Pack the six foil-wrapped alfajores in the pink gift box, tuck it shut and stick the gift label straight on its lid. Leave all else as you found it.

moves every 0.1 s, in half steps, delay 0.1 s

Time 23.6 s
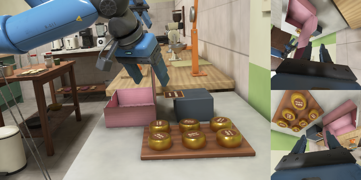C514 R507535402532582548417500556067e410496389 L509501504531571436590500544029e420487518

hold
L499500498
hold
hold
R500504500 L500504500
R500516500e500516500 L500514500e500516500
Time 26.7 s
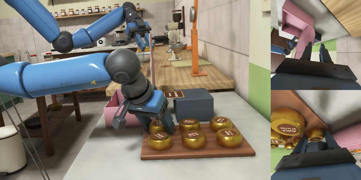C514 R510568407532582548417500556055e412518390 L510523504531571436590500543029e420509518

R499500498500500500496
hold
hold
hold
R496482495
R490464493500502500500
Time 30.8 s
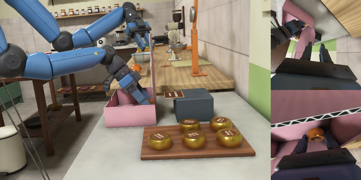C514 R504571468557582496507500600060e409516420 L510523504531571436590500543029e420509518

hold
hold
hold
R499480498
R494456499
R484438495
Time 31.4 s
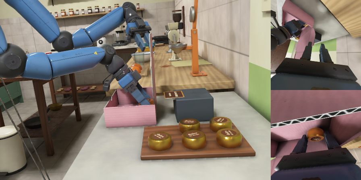C514 R504568468557582496507500600061e409516420 L510524504531571436590500543029e420509518

R475430486500500500506
R479440468
R488456447500500497500
R499472421
R506486401500502497500
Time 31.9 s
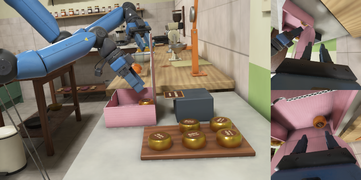C514 R499553460558581496507500600066e402520412 L509523504531571436590500543029e420509518

R507492392501502494500
R504492392
R497494392499500496500
R493498393499500496500
R491502394499500496500
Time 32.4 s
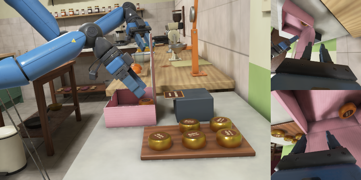C514 R500551430561579497507499600067e392524400 L510523504531571436590500543029e420509518

R493506393499500496500
R498512394499502496500
R506516394499502496500
R511520397498500497500
R514524405498500497500
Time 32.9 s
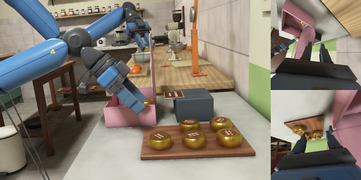C514 R500554401564577497507498600067e384525395 L510523504531571436590500543029e420509518

R514520425498502497500
R511514447
R505506474497500500500
hold
R498498501
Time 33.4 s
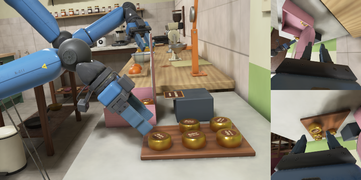C514 R503558386565576495507500600067e385524394 L510523504531571436590500544029e420509518

hold
hold
hold
R507512500
R516524501
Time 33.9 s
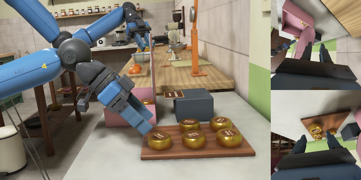C514 R503559386565576495507500600067e385524394 L510523504531571436590500543029e420509518

R523532500
R524536499502500499496
R522534499
R516526498500500500500
R510512500
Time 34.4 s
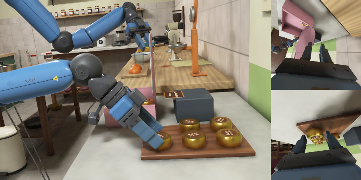C514 R509567386565575495507500600063e391524394 L510524504531571436590500544029e420509518

R503504500500500500496
hold
R499498498500500500496
hold
R500500500500500500496
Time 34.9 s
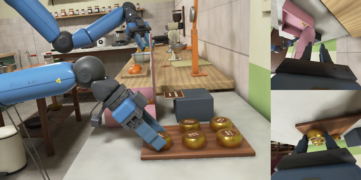C514 R509568385565575495507500600055e391524394 L510523504531571436590500543029e420509518

hold
hold
R491480502
R484462505
R476450521500502500500
R470444540500504500500
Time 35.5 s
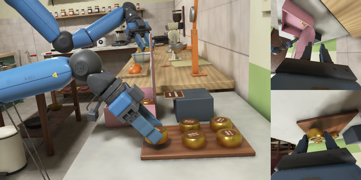C514 R506561387565575495508500600055e388524394 L510524504531571436590500543029e420509518

R466452565500506500500
R465464583500508500500
R468470594500506500500
R476474598500504500500
R485480601
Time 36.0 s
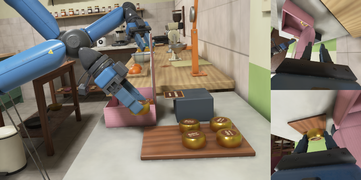C514 R497551410565575491514500599055e384525396 L510523504531571436590500543029e420509518

R493484605
R499492606500496500500
R502498606500494500500
R503506605503494500500
R503510598503492500500
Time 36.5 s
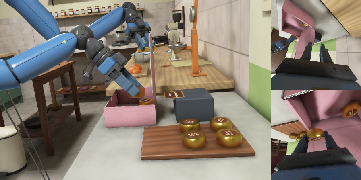C514 R497550439565575492511500599055e392523403 L510523504531571436590500544029e420509518

R502510576500492500500
R501508552
R502504526
hold
hold
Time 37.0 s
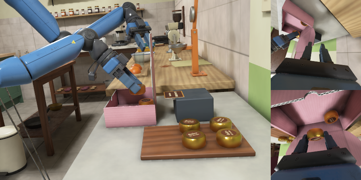C514 R497552451565575495508500600055e396522407 L510524504531571436590500544029e420509518

R499498498
hold
hold
R507516500
R514536499
R519550498500498500500
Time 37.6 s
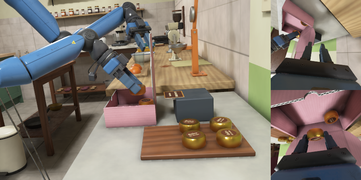C514 R498554451565575495508500600055e396522408 L509523504531571436590500544029e420509518

R522556499
R516552498
R510542500
R505532506
R501524514500500500510
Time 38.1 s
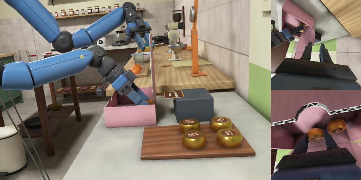C514 R503568451565575495507500600055e399521409 L510524504531571436590500544029e420509518

R500512520500500500504
R502504523
R500500517
hold
hold
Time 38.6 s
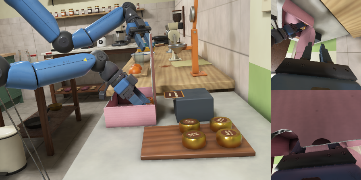C514 R503570456565575495507500600059e401521411 L510524504531571436590500544029e420509518

hold
hold
hold
R499480498
R494456499
R482436493
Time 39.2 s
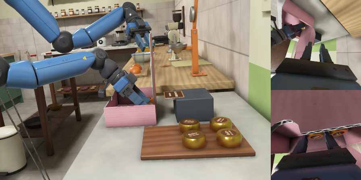C514 R503566456565575495507500600059e400521411 L510524504531571436590500543029e420509518

R472428486500498500508
R472438466501488502500
R476456448504478505500
R483474433505472506500
R488484427505466506500
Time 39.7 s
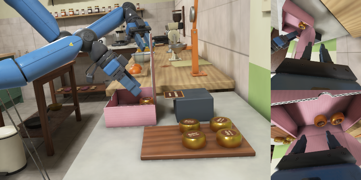C514 R496551445563577507492498600067e392524402 L509523504531571436590500543029e420509518

R492492419502464506500
R492496412499464506500
R496502404495464506500
R502508399494464505500
R519514401494464505500
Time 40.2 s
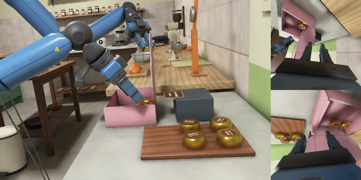C514 R495551420553581526459497591067e387524396 L509523504531571436590500543029e420509518

R539518409492464503500
R567518433494468502500
R589516456496474501500 L500500500
R599514472497476500500
R596512481499480498500
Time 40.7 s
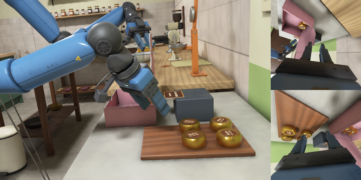C514 R514556403542583537435500576067e411519391 L510523504531571436590500544029e420509518

R578508487499484498500
R554504492499490498500
R526502495500496500500
hold
R498498501
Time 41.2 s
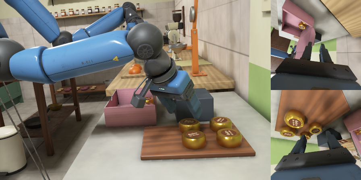C514 R527557401539583541428499570067e424512388 L510523504531571436590500544029e420509518

hold
hold
hold
R504514505
R507528510
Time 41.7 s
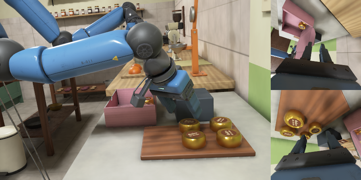C514 R527558401539583540428500570067e425512388 L509523504531571436590500543029e420509518

R511536514
R513538518497500500496
R514536515
R511528512500500500500
R505514506
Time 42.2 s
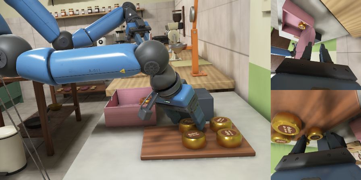C514 R530568405539583540428500570066e428510390 L509523504531571436590500544029e420509518

hold
R499500498500500500496
hold
R500498500500500500496
L500500500
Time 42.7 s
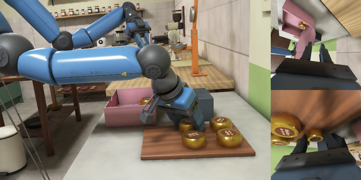C514 R530569405539583540428500570055e428510390 L509523504531571436590500543029e420509518

R500500500500500500496
hold
hold
R495482496
R488464491
R472454489500504500500
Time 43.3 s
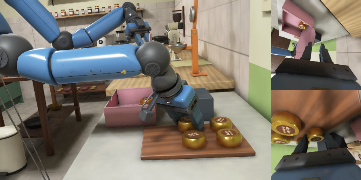C514 R529565404539583540429500570055e427511389 L510524504531571436590500543029e420509518

R454454492500510500500
R430466500500518500500
R412480506500524500500
R406484515502528499500
R410482527502530499500
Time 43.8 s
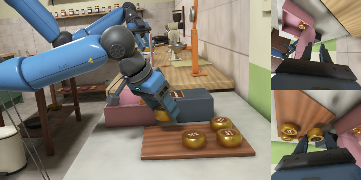C514 R510556405546583532443500582055e404521392 L509523504531571436590500543029e420509518

R425474540500532500500
R442468553500534500500
R459470563501534502500
R473474567501534502500
R487484570500534500500
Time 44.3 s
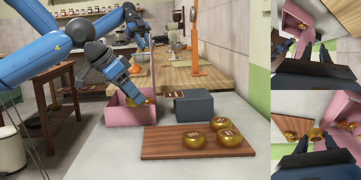C514 R495549419553583516472500596055e389524396 L509523504531571436590500543029e420509518

R494498569502534499500
R503508568502534499500
R509514566500534500500
R509514556501528502500
R508512541503520500500
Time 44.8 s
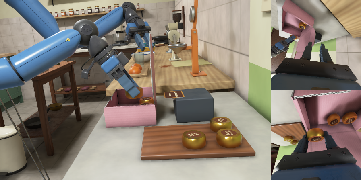C514 R496551437556583498502500600055e394523403 L509523504531571436590500544029e420509518

R504506522502510499500
hold
R499498498500500500500
hold
R500502500
